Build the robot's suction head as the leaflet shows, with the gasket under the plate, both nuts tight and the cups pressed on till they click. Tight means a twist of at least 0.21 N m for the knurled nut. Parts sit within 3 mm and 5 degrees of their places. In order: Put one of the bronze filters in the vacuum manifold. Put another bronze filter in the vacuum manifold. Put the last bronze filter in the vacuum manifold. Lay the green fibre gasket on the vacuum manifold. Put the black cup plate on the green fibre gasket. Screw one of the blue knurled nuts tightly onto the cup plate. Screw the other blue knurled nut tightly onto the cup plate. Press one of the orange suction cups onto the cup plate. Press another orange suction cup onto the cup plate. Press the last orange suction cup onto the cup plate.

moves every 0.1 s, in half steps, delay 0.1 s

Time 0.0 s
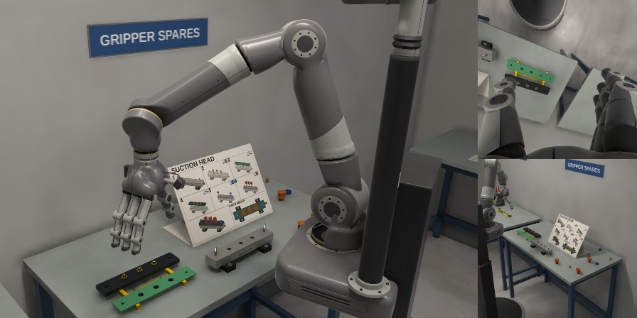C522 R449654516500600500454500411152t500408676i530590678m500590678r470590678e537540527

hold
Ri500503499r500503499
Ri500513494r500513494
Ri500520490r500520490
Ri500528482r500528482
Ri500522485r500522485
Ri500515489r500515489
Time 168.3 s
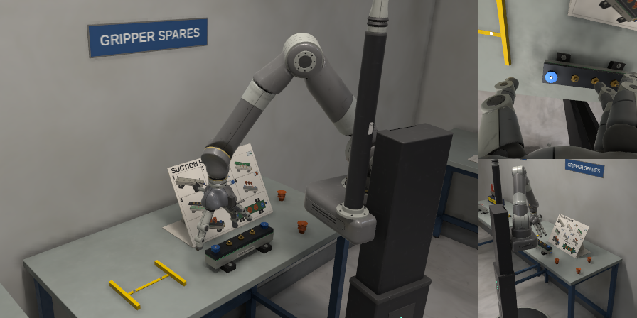C522 R491704598502600502564497577145t500415677i530620661m500582679r470624657e547555584

R558498591496510496500t500508499m500490499
R558502591496510496500t500507500m500489500
R558504591498510496500t500507500m500488500
R558506591498510498500t500507500m500488500
R560508591498510496500t500507500m500488500
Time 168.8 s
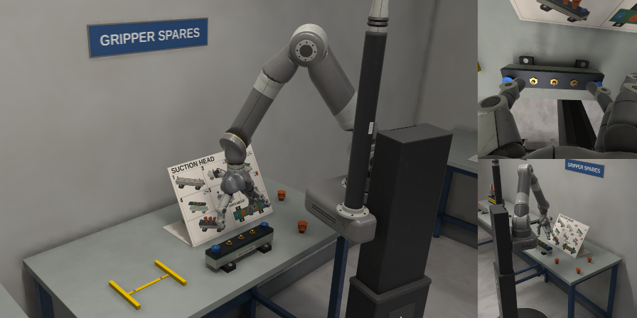C522 R507703623505600500571497571117t500426676i530623659m500567678r470624657e551551597

R560508593498510496500t500508500m500488500
R560510591498510496500t500508499m500488500
R560512591498508496500t500509500m500488500
R558510591498508496500t500509500m500488500
R556510591498510498500t500510500m500495500
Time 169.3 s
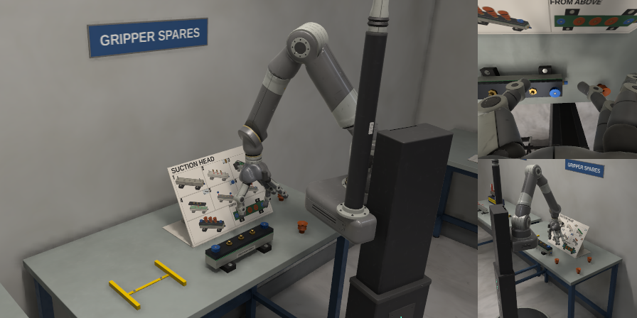C522 R523705648508600496576496564088t500437676i530623659m500548678r470624657e552552613

R558510591498510498500t500510500m500495500
R556508593498510496500t500509500m500497500
R556508593498508496500t500511500
R556508593498508498500t500511500
R556508595496508498500t500507499i500501499m500488498r500498502
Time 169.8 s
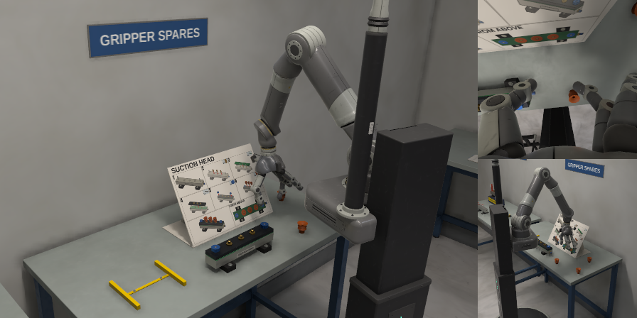C522 R539708674511599493582495557068t500450676i530623659m500540678r470624657e553557629

R552506596496508496500t500502500i500502498m500499500r500501500
R548502598496508496500t500506499m500493499r500499500
R546500598498506496500t500502500i500503497m500505501r500501499
R541494599496504496500r500501499
R527484602496502496500r500503497
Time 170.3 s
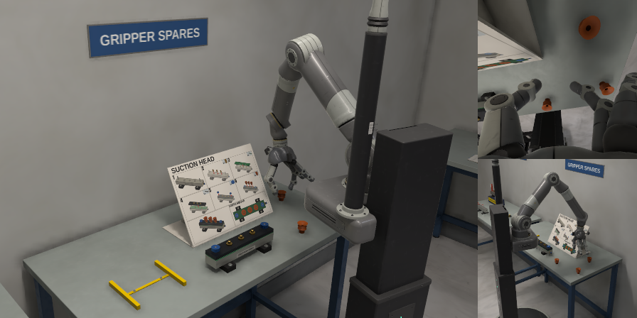C522 R554709701513598488585495552053t500458676i530622659m500534677r470622660e556565647

R505488599494498495500i500504496r500504496
R482504589494492495500
R477530566496492496500m500501500
R486558533498496498500
R495558510
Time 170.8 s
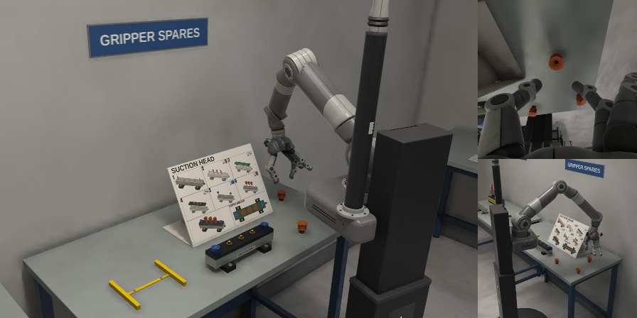C522 R554710726518597483584494554057t500458676i530622659m500539678r470622660e555580661

R500528502
R500504498
hold
R498500498
hold
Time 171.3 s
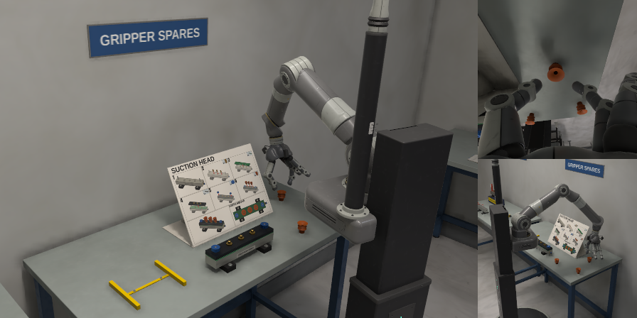C522 R554717727518597483583494555058t500458676i530622659m500539678r470622660e553586664

R500500500
hold
hold
R500520500500498500500t500508500i500503497m500491500r500503497
R500538500500498498500t500512500m500488500
R502542500t500512500m500488500
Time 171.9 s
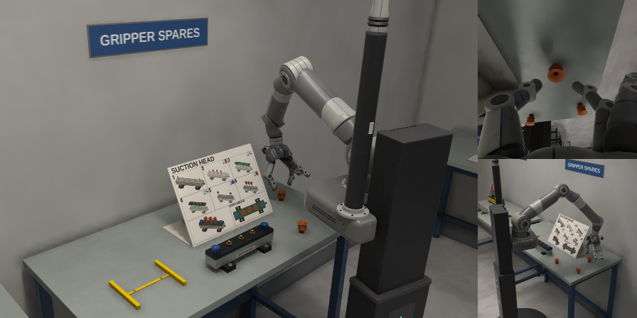C522 R554719727518597484583494555056t500459676i530622659m500538678r470622660e553587665

R500536500t500512500i500503497m500488500
R500532500t500512500m500488500
R500530500t500501500m500497499
R500520500t500501499i500502498m500495497r500502498
R500508500t500503498i500498502m500491496r500498502
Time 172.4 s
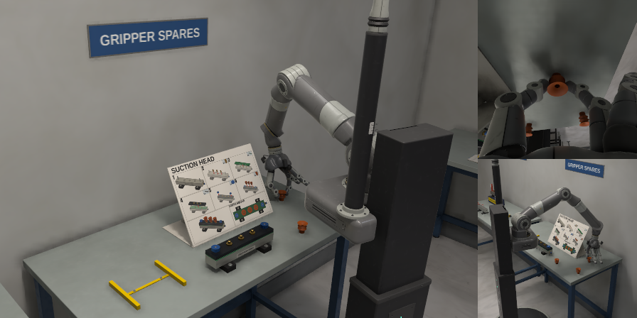C522 R554729727519597483583493556030t500472676i530621661m500525679r470621660e551594668

Rt500505497i500494505m500490496r500494505
Rt500508497i500492506m500490497r500492506
Rt500508498i500492506r500492506
Ri500494504r500494505
Ri500494504r500494504
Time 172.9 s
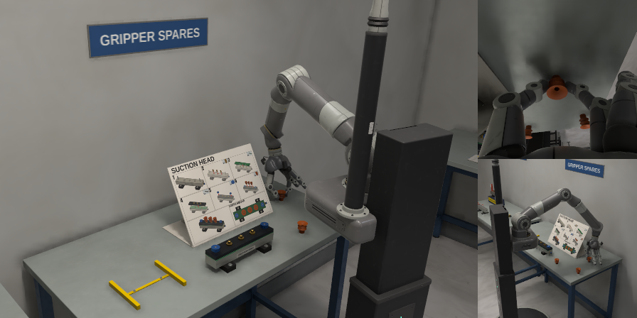C522 R554730727519597484583493556027t500473675i530613667m500523677r470613667e551594668

Ri500495503r500496502
Ri500495503m500490498r500498501
hold
Ri500495502
hold
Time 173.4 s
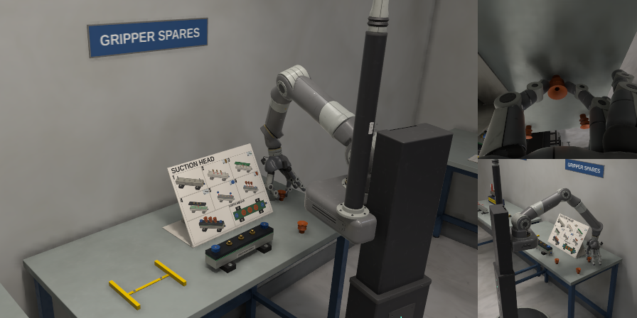C522 R554730727519597484583493556025t500474675i530605672m500522677r470603673e551594668

Rt500507498i500496502m500490497
Ri500494503
hold
hold
R500464498i500497501
R501428492500504500500
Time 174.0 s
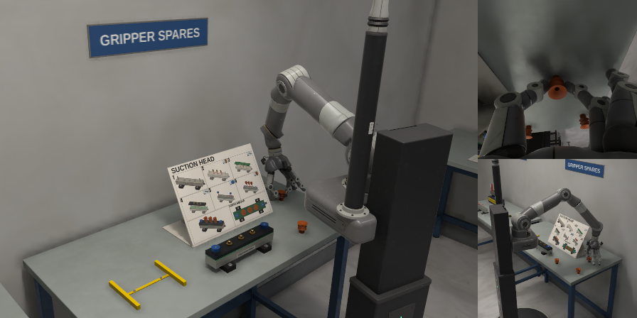C522 R554730727519597484583493556024t500474675i530597676m500521677r470603673e551594668

R504412478500512500500
R511416459500522500500
R519436438500534500500
R521458416498542500500
R512478405498542500500
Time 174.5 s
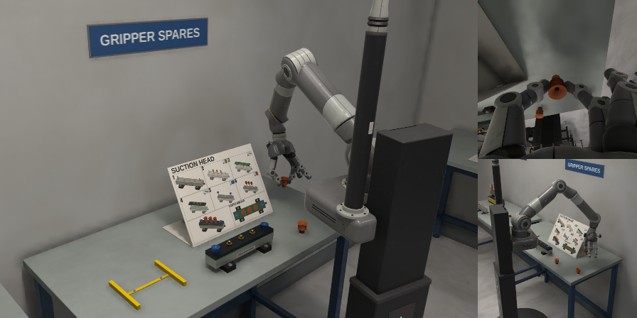C522 R557709715515597481593493537024t500474675i530595676m500521677r470603673e555573655

R497488401498536500500
R481492401498526500500
R471492402498518500500
R462492403498512498500
R458494407498508498500
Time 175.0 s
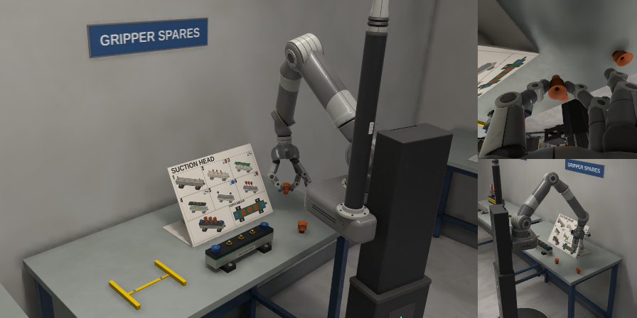C522 R554706691509597478599494512024t500474675i530595676m500521677r470603673e555563643

R454494410498506500500
R451494412498504500500
R449492412498504500500
R447494412
R447494414
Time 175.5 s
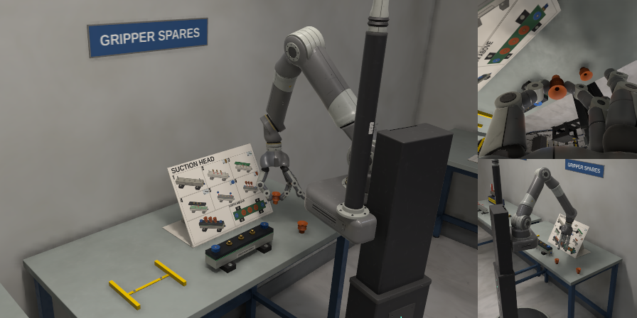C522 R541704665508597477600493506023t500474675i530595676m500521677r470603673e552556627

R445494413
R445494415
R445496415500498500500
R445498413
R445498413
